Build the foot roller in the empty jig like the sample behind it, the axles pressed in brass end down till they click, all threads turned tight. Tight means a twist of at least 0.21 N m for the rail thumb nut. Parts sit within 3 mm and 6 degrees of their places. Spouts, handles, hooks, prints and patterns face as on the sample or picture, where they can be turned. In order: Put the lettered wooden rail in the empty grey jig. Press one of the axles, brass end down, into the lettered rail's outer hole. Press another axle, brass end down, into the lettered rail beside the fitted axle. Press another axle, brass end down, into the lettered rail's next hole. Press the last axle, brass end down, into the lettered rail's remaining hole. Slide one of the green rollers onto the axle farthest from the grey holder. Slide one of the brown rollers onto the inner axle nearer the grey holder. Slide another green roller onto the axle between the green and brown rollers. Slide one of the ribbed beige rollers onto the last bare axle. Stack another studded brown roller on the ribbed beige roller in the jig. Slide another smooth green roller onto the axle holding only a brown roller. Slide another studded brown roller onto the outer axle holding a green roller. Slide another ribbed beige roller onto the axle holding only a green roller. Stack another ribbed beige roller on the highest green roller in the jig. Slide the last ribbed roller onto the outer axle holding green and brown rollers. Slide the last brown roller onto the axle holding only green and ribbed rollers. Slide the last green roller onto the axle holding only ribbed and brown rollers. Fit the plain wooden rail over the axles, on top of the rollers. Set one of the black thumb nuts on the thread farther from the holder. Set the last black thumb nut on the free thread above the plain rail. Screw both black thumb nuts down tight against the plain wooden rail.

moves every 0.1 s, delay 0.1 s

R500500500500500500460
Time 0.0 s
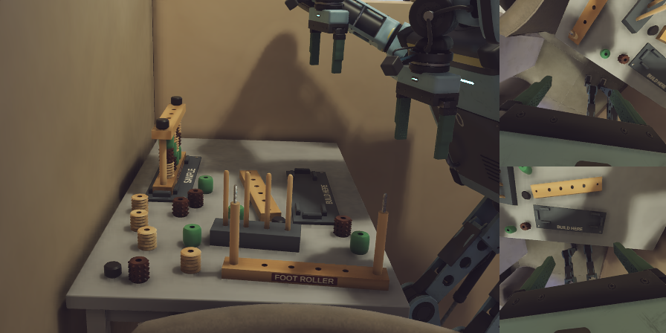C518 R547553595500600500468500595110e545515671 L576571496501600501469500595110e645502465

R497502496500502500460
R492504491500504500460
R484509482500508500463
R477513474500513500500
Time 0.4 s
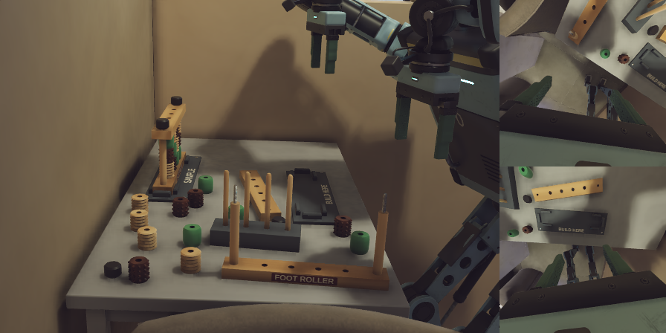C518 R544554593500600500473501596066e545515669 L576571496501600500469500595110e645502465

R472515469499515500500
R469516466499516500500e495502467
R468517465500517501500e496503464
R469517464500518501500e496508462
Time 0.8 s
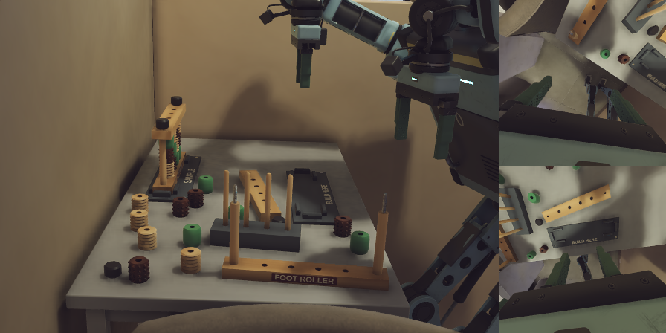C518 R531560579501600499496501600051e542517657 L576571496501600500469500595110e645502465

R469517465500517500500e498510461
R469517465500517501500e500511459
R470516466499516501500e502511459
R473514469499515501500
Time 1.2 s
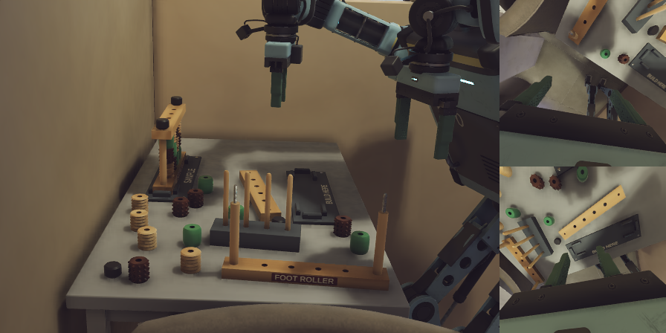C518 R518568563501600500522500598051e541521639 L576571496501600500469500595110e645502465

R478512476500512501500
R485508484500508501500
R492504492
R497501497499501500500
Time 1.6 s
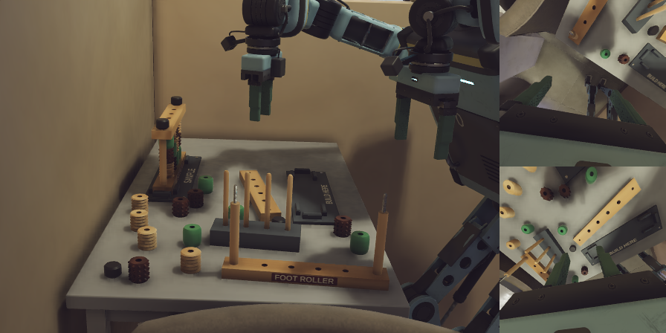C518 R510572554500600499537500593051e543526624 L576571496501600500469500595110e645502465

hold
hold
hold
B499500497
B497502488
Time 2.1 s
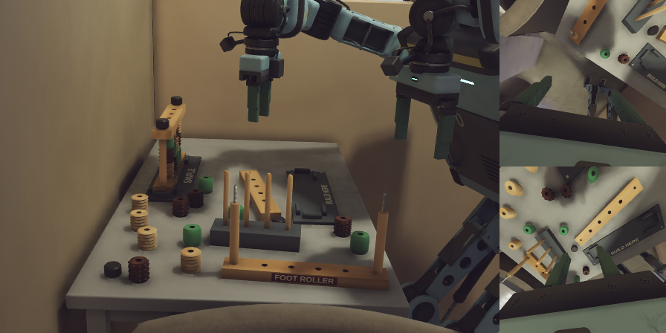C518 R509573554501600499537501593051e543526623 L576571496501600501469500595110e645502465

B493503475
B490505463
B487506452
B485508443
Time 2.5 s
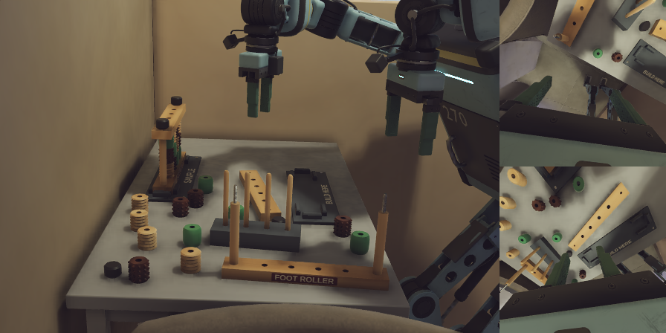C518 R510573566500600498545501589051e548526630 L571571503501600500477500597110e639502465

B484509436
B482510429
B481510426
B480510425
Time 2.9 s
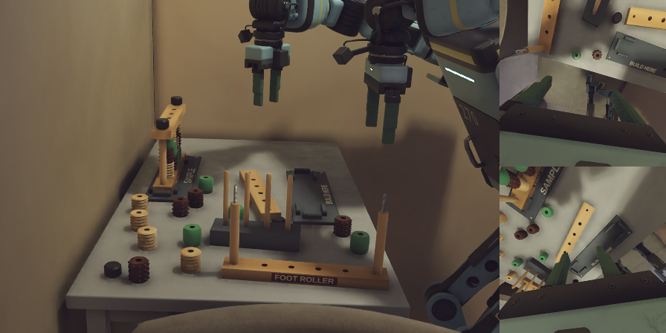C518 R515573594500600498563501578051e565526649 L562571520501600500498500600110e621502469

B481511425
B482510428
B483509432
B484508439
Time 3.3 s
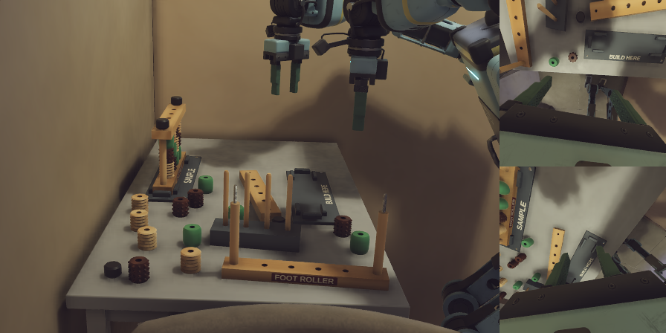C518 R527572623500600498579501562051e588526666 L557571540501600500520500598110e603502478

B486507448
B489506457
B492505468
B495503480
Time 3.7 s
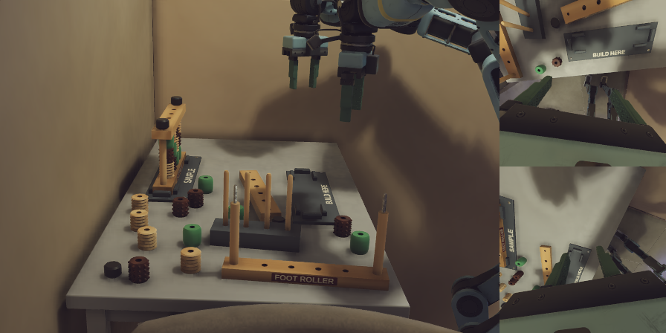C518 R539572641499600498587501549051e608526674 L556571554501600500535500594110e591502486

B498501492
hold
hold
hold
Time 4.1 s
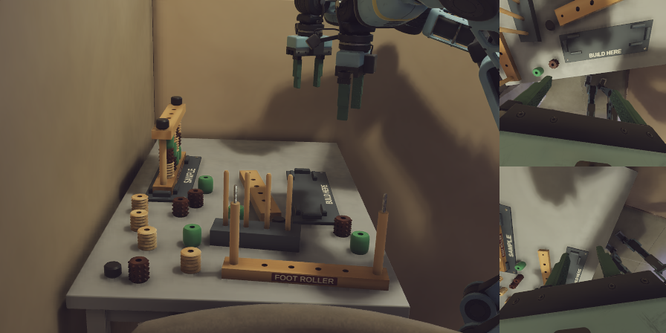C518 R541572644499600498588501547051e612526676 L556571557501600500537500593110e588502488

hold
hold
L497504493500497500460
L494509484500494500460
L490515473500491500460
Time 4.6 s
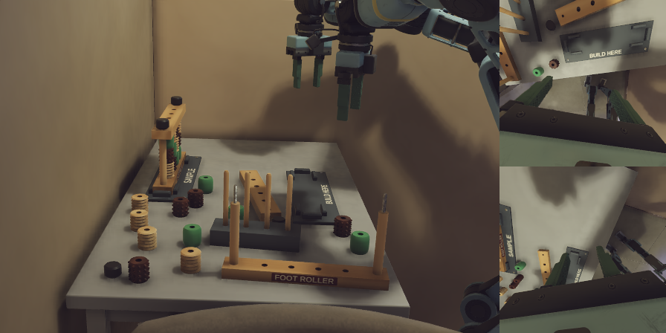C518 R541572644499600498588501547051e612526676 L555572556501600500536500593100e588502488

L487519465500487500500
L485522460500485500500
L484523458499486500500
L484524458499491500500
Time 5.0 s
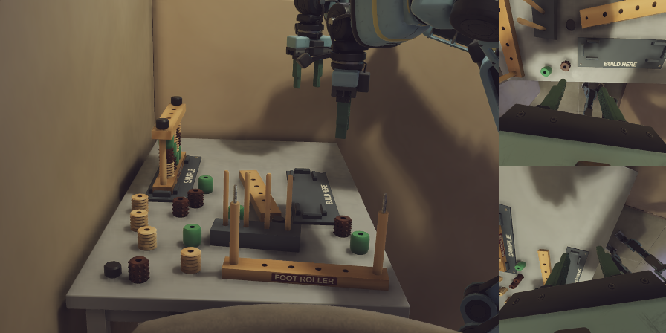C518 R541572644499600498588501547051e612526676 L550580541501600500518499598060e591510478

L484524458500495501500
L484524457
L484523457499500500500
L483523458
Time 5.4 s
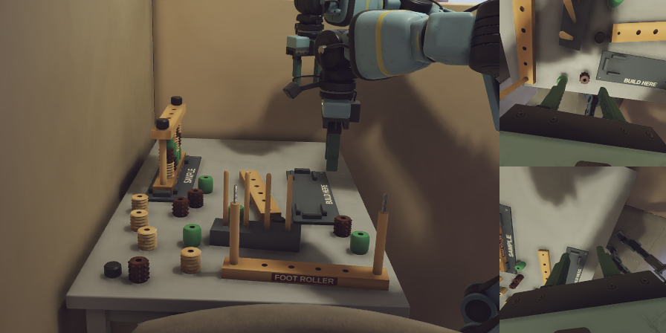C518 R541572644499600498588501547051e612526676 L543590523501600501509499600060e595523467

L483523458
L484524457
L484524457
L484523459
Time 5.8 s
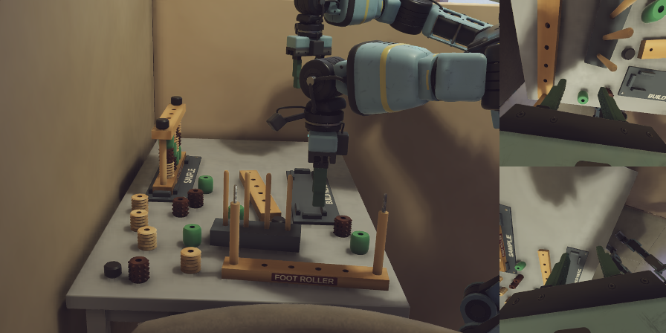C518 R541572644499600498588501547051e612526676 L536601504501600500509500600060e598536461

L485521461
L487518467
L490514474
L493509483
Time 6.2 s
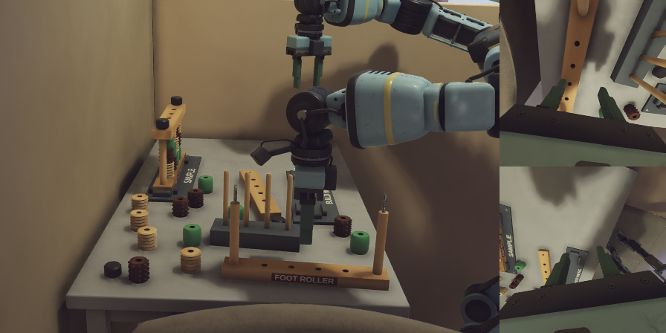C518 R541572644499600498588501547051e612526676 L529611487501600500510500600060e599543459

L496505491
L498502496
hold
L500500500
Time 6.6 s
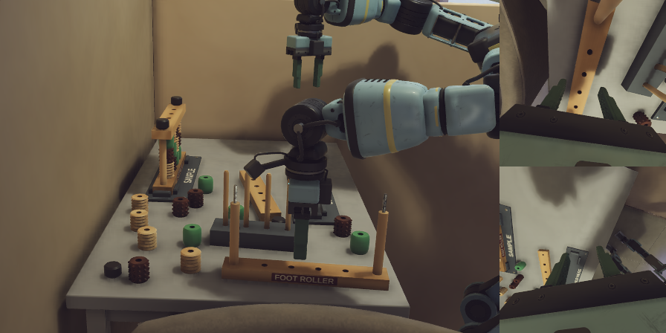C518 R541572644500600498588501547051e612526676 L527613482501600500510500600060e599543459

hold
hold
L500507500
L500515500
L500522500
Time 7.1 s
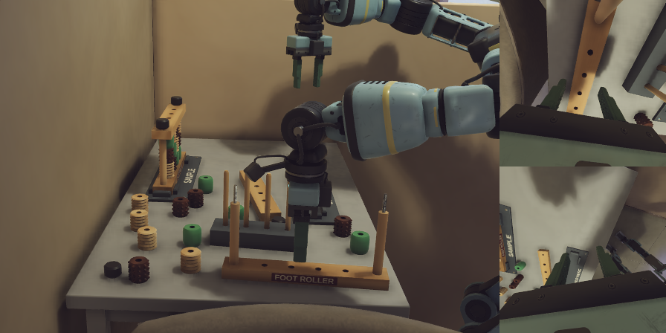C518 R541572644499600498588501547051e612526676 L527616482501600500509500600060e598543459

L499525500
L499521500
L500515500
L500507501
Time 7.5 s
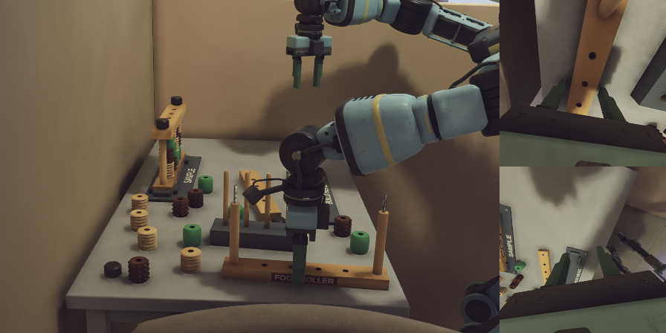C518 R541572644500600499588501547051e612526676 L527625482501600500509500600060e595541461

hold
hold
L500500500500500500471
hold
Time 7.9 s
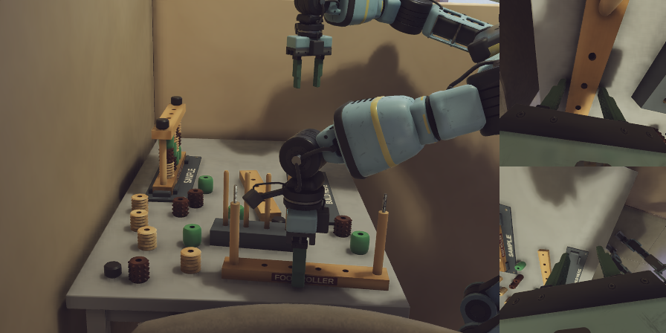C518 R541572644500600498588501547051e612526676 L527626482501600500509500600058e595541462

hold
hold
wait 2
L500491500
L502482501500498500500
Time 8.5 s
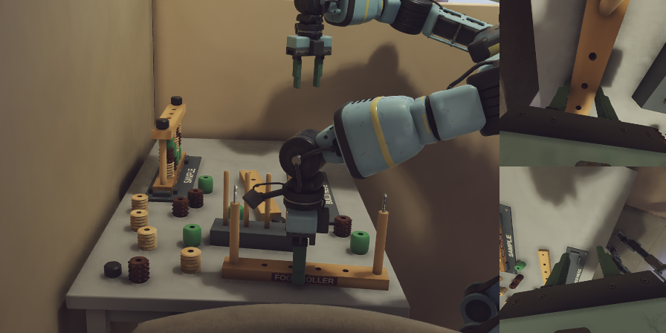C518 R541572644500600498588501547051e612526676 L527626482501600500509500600044e595541462

L509474506501492500500e517524488
L516471512501487500500e521546486
L523472518500483500500e519552491
L527476522499482500500
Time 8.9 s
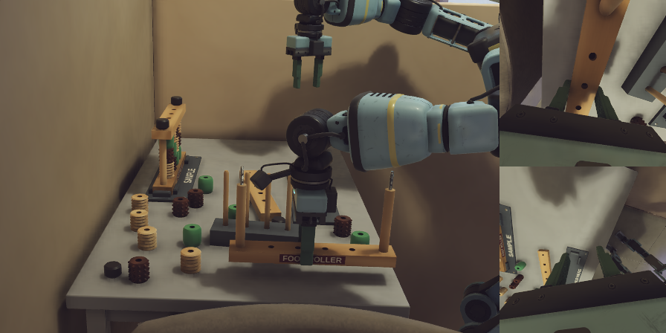C518 R541572644500600498588501547051e612526676 L531616485501600501499499600044e602552457

L529481526500482500500
L529484531500482499500
L527489534500482499500
L524492536500482500500
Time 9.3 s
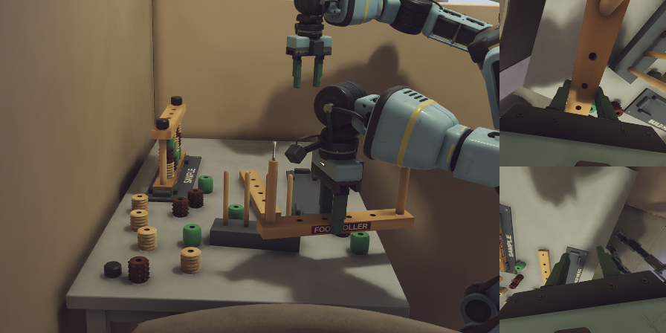C518 R541572644500600498588501547051e612526676 L543607496500600500471500596044e607566456

L522495539501482500500
L518497541501482499500
L513500542501482499500e480435506
L509503543500482500500e475427515
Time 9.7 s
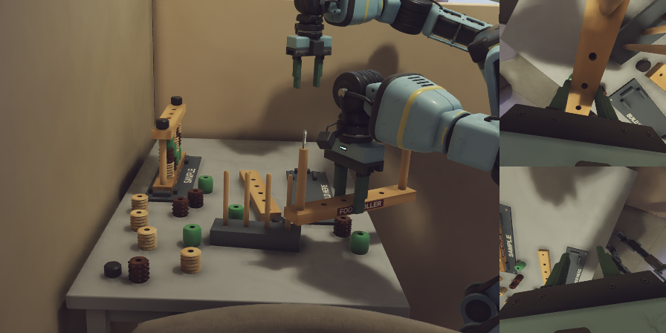C518 R541572644500600499588501547051e612526676 L552605513500600500446500584044e603558457

L506506545500482500500
L501508546501482499500
L497509545502482500500
L494510544501482500500
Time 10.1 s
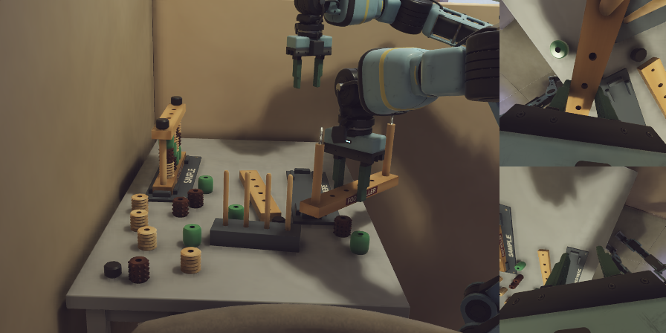C518 R541572644500600499588501547051e612526675 L555607531501600499424501566044e590529468

L491510543501482500500
L488511544501482500500
L485511543501483500500
L484511542501483500500
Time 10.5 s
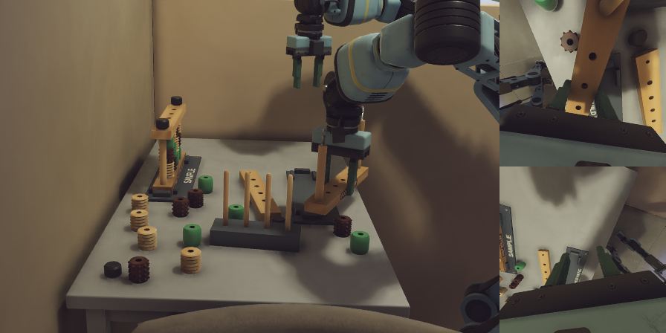C518 R541572644500600499588501547051e612526676 L551612550501600499409501542044e576519488

L483510541501482500500e478507540
L482509540501482500500e479520531
L484507536501485500500e483521524
L486504530501487501500e487517522
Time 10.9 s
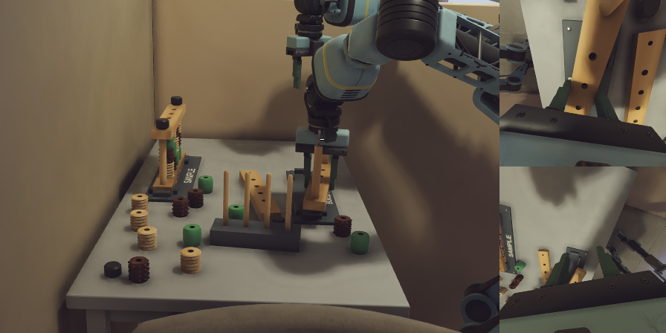C518 R541573644500600499588501547051e612526676 L543616567501600499401501516044e566522506

L491502521500491501500e492511515
L495500513500495500500e495509508
hold
hold
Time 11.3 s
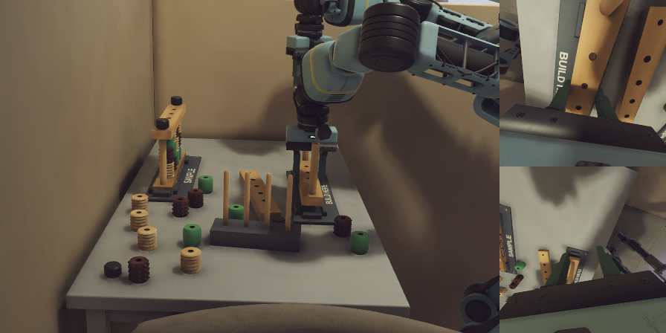C518 R541572644500600498588501547051e612526676 L539617577500600499400500501044e562527513

hold
hold
hold
L500501500
L500503500
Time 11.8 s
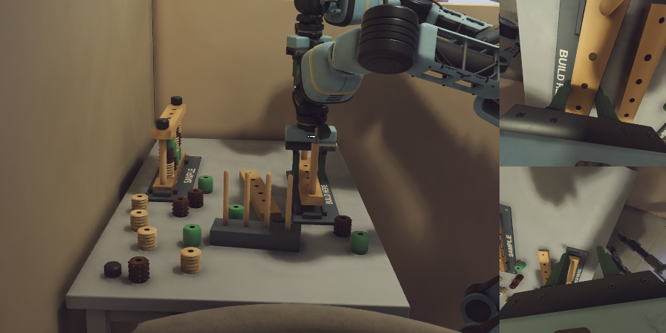C518 R541572644500600498588501547051e612526676 L539617577501600500400501501044e562528513

L500505499
L500505499
L500505500e499506497
L500504500e498510497
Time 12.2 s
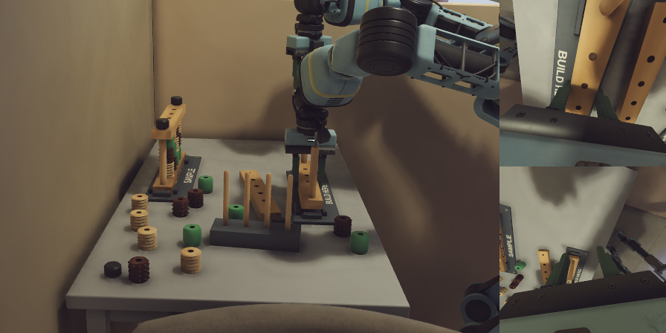C518 R541572644500600498588501547051e612526676 L539620577501600499400501501044e561529513

L500505500e499508496
L500505500e499506498
L500504500
L500504500
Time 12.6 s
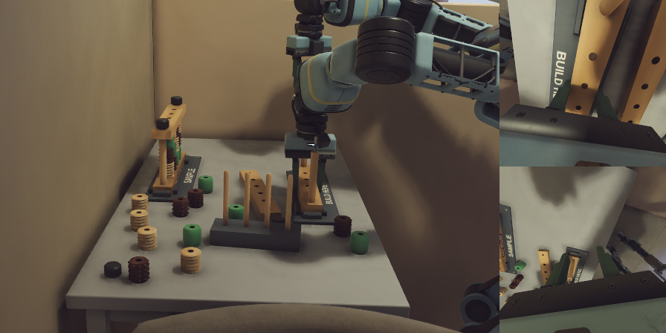C518 R541572644499600498588501547051e612526676 L539622577501600499400501501044e561532512

L500505500
L500504500
hold
hold
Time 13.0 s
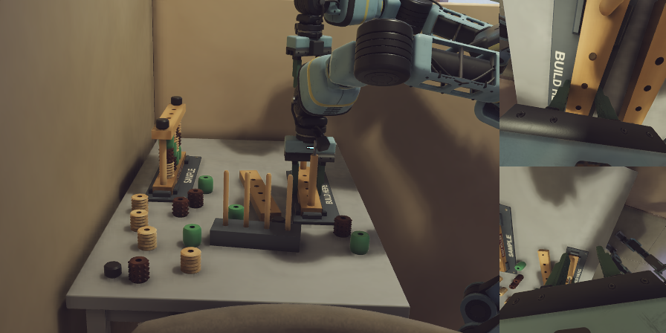C518 R541572644500600498588501547051e612526676 L539624577501600500400501501044e560533513

L500501500500500500512
hold
hold
hold
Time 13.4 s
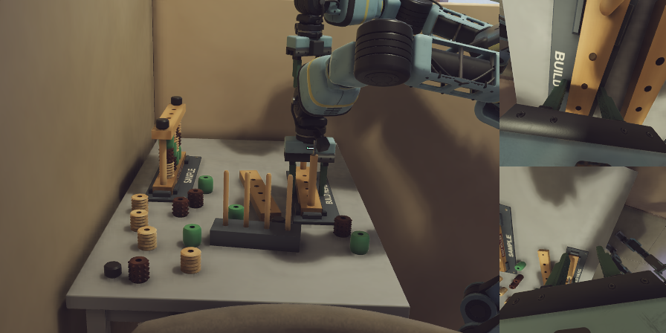C518 R541572644500600498588501547051e612526676 L539624577501600500400501501056e560533513

L500499500
L500493500
L500486500
L500479500500502500500
L500474500500505500500
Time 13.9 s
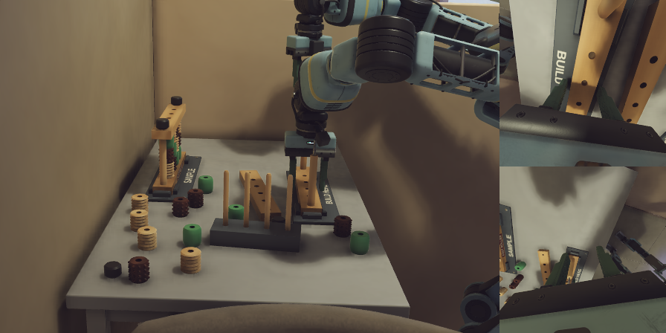C518 R541572644500600498588501547051e612526676 L539620577501600500400501501056e561532512

L500473500500510500500
L500475500500513500468
L500480500500512500500
L500487500500508500500
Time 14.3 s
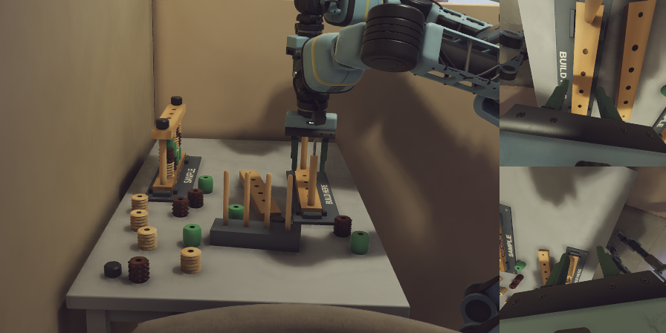C518 R541572644500600498588501547051e612526676 L538608577500600500401500517045e563527510

L500493500500504500500
hold
hold
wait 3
B499502495
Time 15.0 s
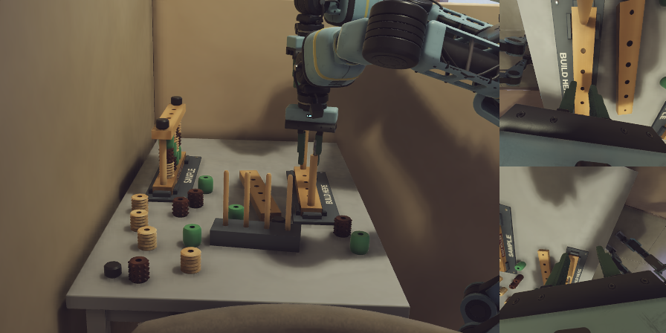C518 R541572644500600498588501547051e612526676 L539606577500600500402500522024e564525509

B497506481
B495512463
B493517451
B493517451
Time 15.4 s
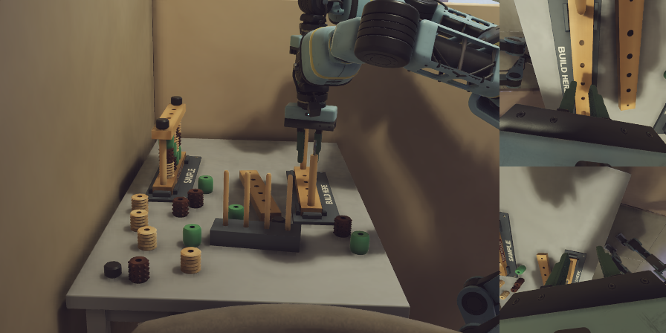C518 R545573649499600498591501542051e617526676 L539606582500600500404500528024e559525513

B494514460
B497508478
hold
hold
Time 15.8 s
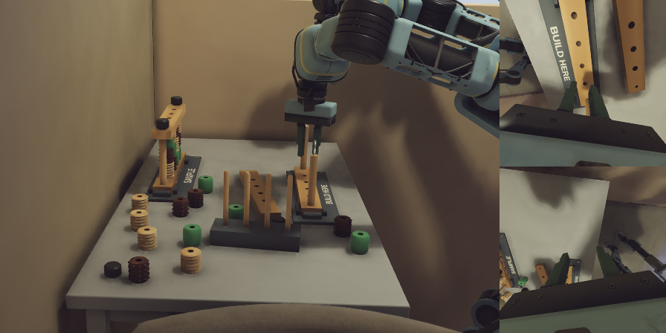C518 R554572657499600499595501531051e629526677 L539606592500600500408500539024e552525521

hold
hold
hold
L498498491500505500500
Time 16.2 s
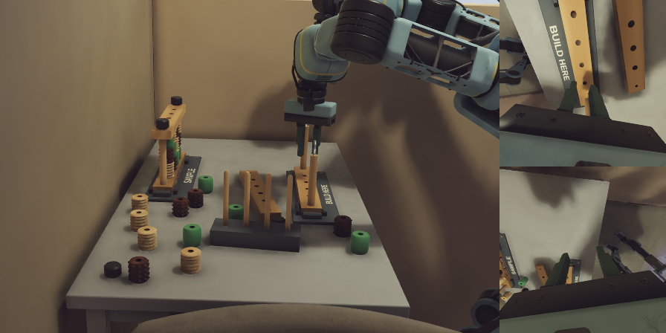C518 R553572658499600499595501531051e628526677 L539606592500600500408500539024e552525521

L496495481500510500500
L494492472500514500500
L493489466500517500500
L491487464500518500500
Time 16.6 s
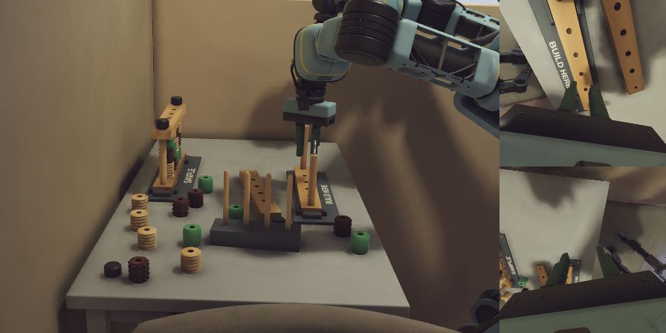C518 R553572658499600499595501531051e628526677 L538604585500600500414500551024e553525514

L490486465500519500500
L488486466499519500500
L487486467499519500500e510507472
L486486467500518500500e510509474
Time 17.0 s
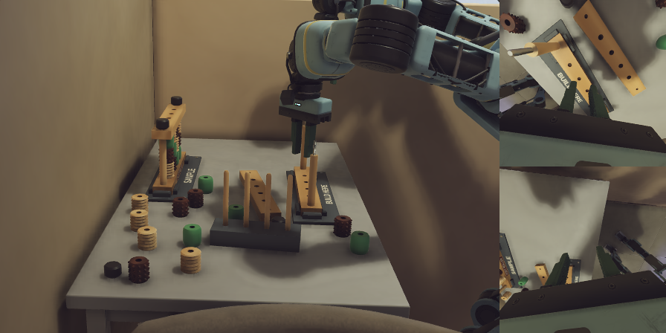C518 R553572657499600499595501531051e628526677 L533598569500600500432500573024e558526498

L486487467500518500500e511508475
L487489466499519500500e511509477
L489490465499519500500
L491492464500519500500
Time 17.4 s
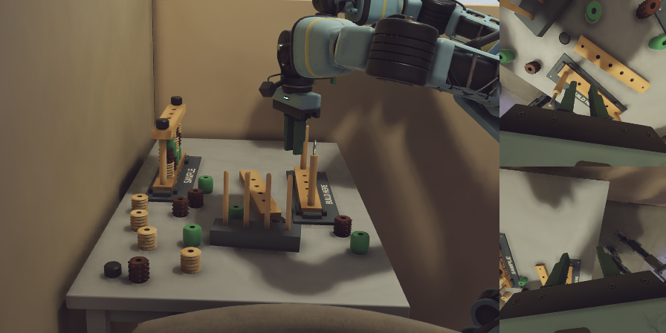C518 R553572657499600499595501531051e628526677 L527592555500600500455500589024e563531487

L492493462500519500500
L495495462499518500500
L497496462499518500500
L499497462500519500500
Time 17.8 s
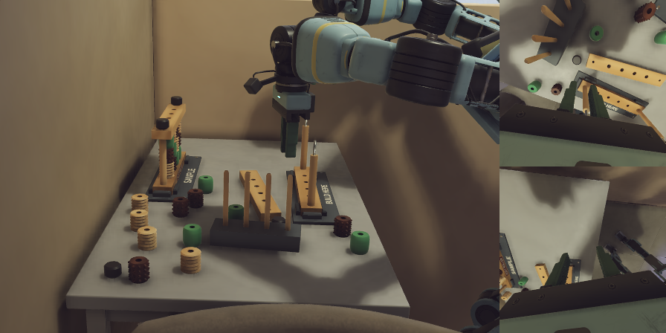C518 R553572657499600499595501531051e628526677 L524589538501600500482500598024e569536476

L501498462500519500500
L503498464499518500500
L503499469499515500500
L502500478499511500500
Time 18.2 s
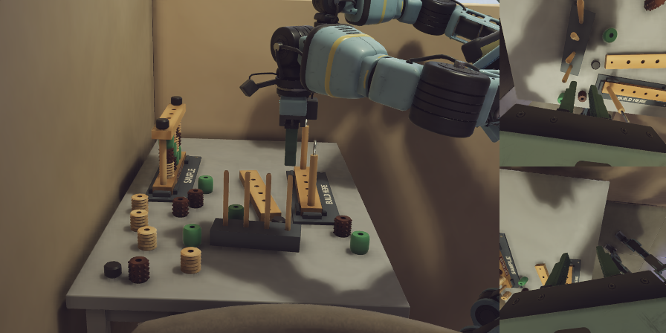C518 R553572657499600499595501531051e628526677 L524588522501600500510500599024e577544467

L502500486500507500500
L501500494500503500500
hold
hold
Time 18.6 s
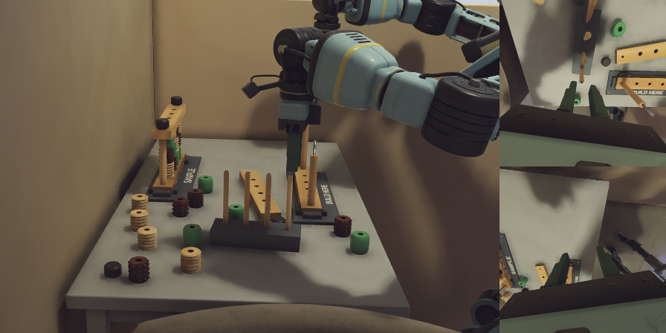C518 R553572658499600499595501531051e628526677 L525588515501600501522499598024e580549464

hold
hold
L497507499
L495516499
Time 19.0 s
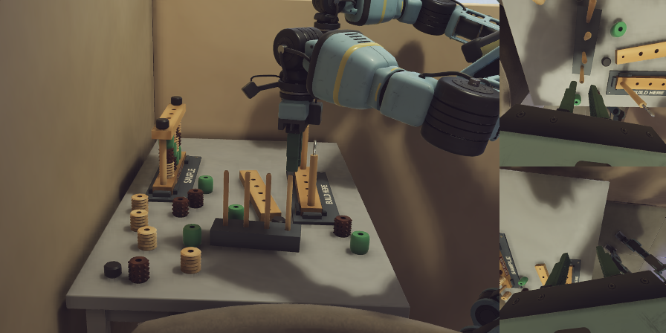C518 R553572658499600499595501531051e628526677 L525588515501600500522500598024e580549464

L497526499
L500533499499500500500
L500535500
L500533500
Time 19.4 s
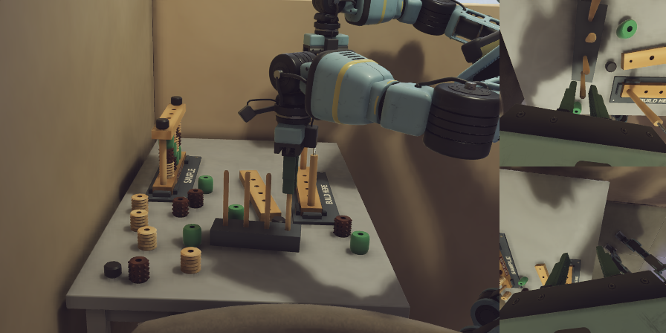C518 R553572657499600499595501531051e628526677 L524601514501600499522501598024e580550464

L500527500
L500519500
L500509500
hold
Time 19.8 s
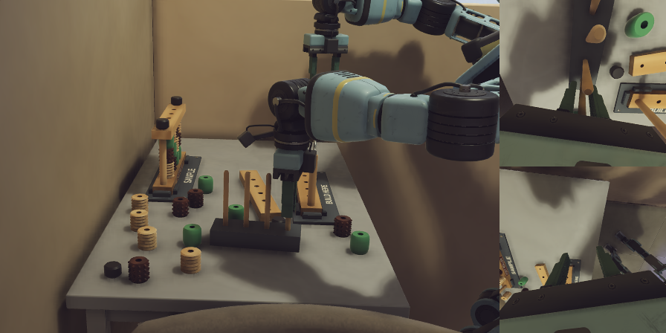C518 R553572657499600499595501531051e628526677 L524611514501600499522501598024e580551464

hold
L500500500500500500476
hold
hold
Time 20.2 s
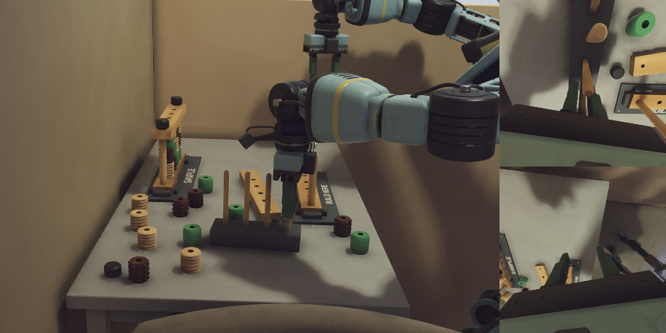C518 R553572658499600499595501531051e628526677 L524611514501600499522501598010e580552463

hold
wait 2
L500490500
L500479500501501500500
L500468502501504500500
